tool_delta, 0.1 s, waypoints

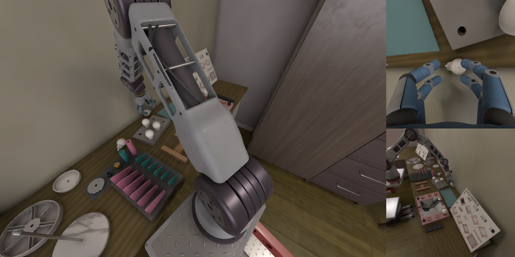R -292 501 671, -5 93 37, -68 24 -70, 39, tips 18 -27 147, 18 28 147, -18 28 147, -18 -27 147. Base. Camera 571, 0 72 70, 100 0 0

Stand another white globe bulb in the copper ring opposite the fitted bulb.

R494516504499497477499i500500500m500500500r500500500 B500500500
